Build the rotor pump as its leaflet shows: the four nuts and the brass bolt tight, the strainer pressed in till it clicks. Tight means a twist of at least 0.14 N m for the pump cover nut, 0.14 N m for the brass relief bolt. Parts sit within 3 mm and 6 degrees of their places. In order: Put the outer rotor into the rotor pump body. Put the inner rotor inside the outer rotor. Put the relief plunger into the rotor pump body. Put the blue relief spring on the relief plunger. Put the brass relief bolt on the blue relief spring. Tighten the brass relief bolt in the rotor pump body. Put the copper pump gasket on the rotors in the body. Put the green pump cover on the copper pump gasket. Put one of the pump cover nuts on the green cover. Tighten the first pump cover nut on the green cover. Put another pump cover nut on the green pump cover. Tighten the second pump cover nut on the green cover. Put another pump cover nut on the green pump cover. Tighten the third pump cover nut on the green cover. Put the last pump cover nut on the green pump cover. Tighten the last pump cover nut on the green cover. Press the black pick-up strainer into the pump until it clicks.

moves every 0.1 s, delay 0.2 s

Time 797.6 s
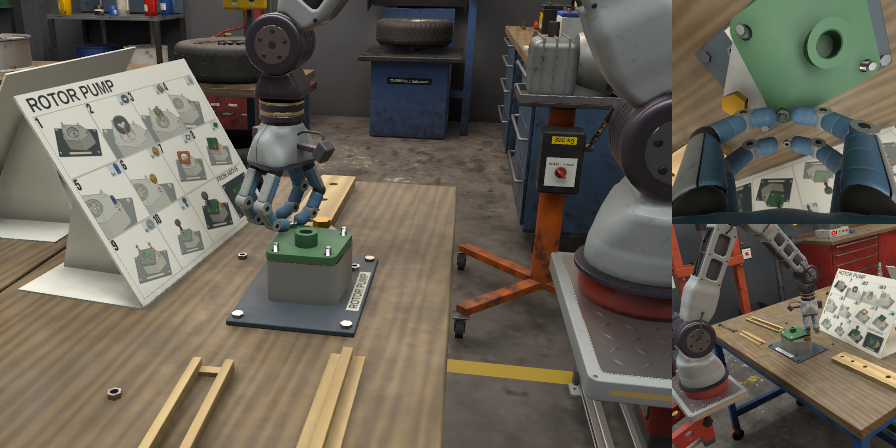C521 R481588475500600500434500425014t518485630i518515630m482514631r482485630e546457461

R500502500
hold
Rt500500501
R500502500500499500500i500501501
R500501499500495500500
R499500499500491500500i500499501m500498500r500501500
R499500499500492500500i500496500m500495500r500504500
Ri500495500
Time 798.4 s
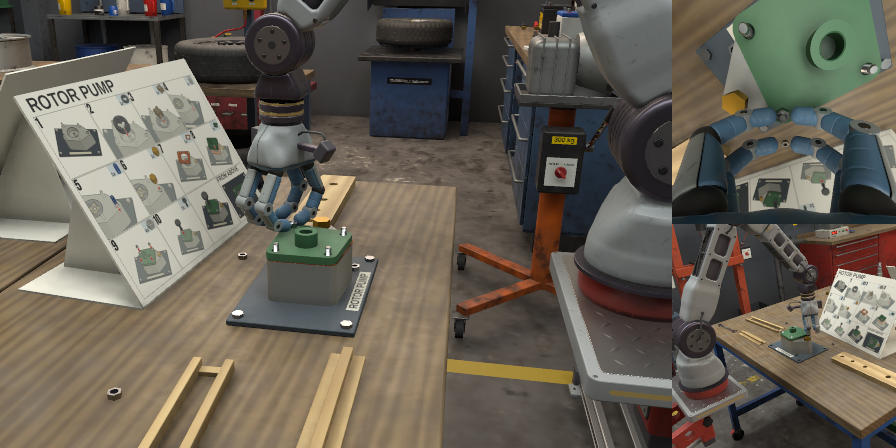C521 R481588475500600500440500420013t518485631i518514631m482514631r482486630e546457461

Ri500495500m500495500r500505500
Ri500501500m500495500r500505500
R500501500i500501500m500495500r500505500
R500501500500502500500m500496500r500505500
R501501501500509500500t500504498i500494497m500495497r500504497
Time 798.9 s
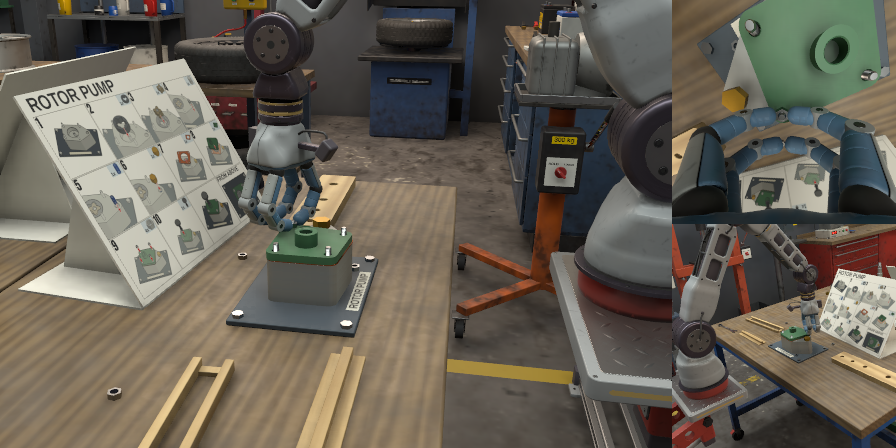C521 R481588475500600500442500419011t518485631i518512631m482507631r482492630e546457461

R502501502500518500500t500511494i500484491m500485489r500514490
R504501503500533500500t500517489i500476482m500477480r500522481
R506500504500545500500t500518488i500474480m500476479r500524480
R507500503500551500500t500519488i500473480m500476480r500524481
R508500502500553500500
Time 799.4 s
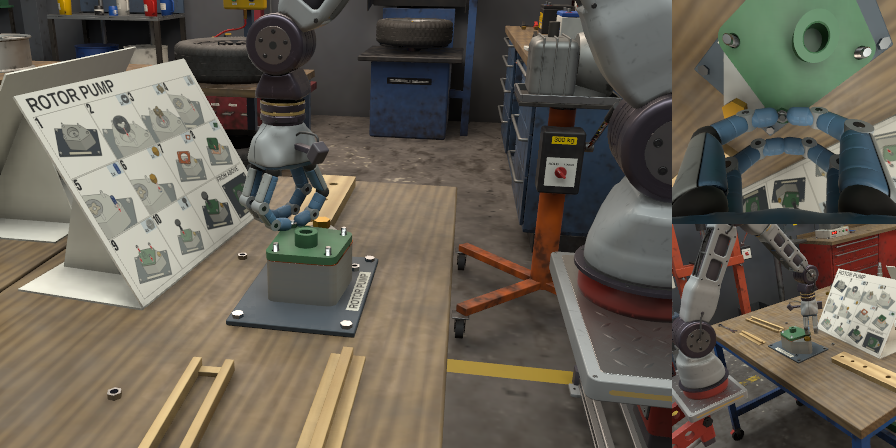C521 R483588476500600500413500450008t518487630i518511630m482505629r482494629e547457461

R508501500499553500500
R508501499499552501500i500472479
R507501498500544500500
R506501497500536500500
R504501497500531500500
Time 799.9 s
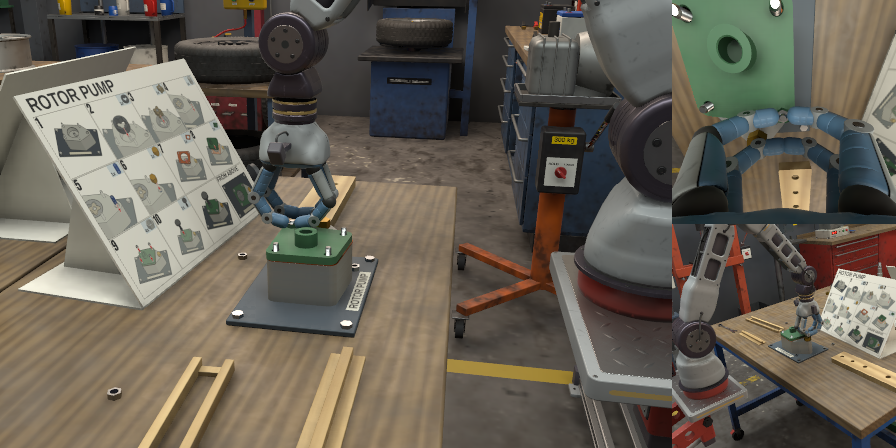C521 R486587476500600500406500535008t517488630i518512631m482505629r482494629e549455461

R504501496500530500500
R504501496500530500500
R504501495500530500500
R503501495499530499500i500471477
R503501495499529499500
